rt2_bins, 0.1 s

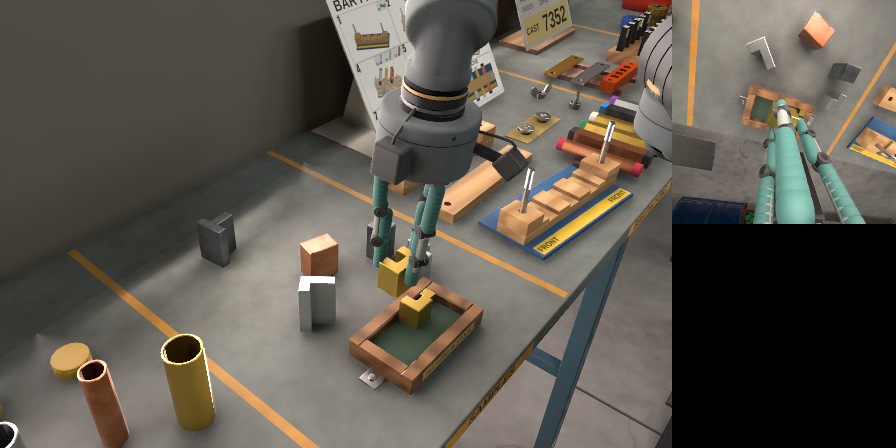R 464 107 111, 8 1 -100, 75 -66 5, 36. Base. Camera 275 632 567, 38 -71 -59, -88 -47 0

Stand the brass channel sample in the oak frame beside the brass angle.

0 119 131 124 128 129 129 254 128 128 128
